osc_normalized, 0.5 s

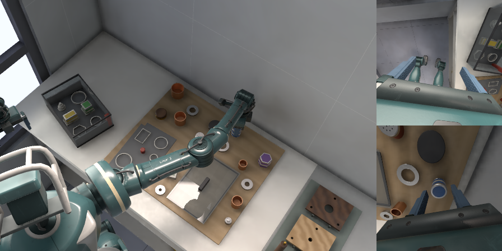R 85 -814 862, 0 0 -100, 67 -74 0, 57. L 463 -42 1028, 0 0 -100, 0 -100 0, 110. Base. Camera -497 -93 2386, 40 -31 -86, -58 -81 3

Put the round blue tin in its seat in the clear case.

[-0.002, -0.003, -0.080, 0.000, 0.000, 0.000, -0.03, 0.000, 0.000, 0.000, 0.000, 0.000, 0.000, -1.00, 0.000, 0.000, 0.000]
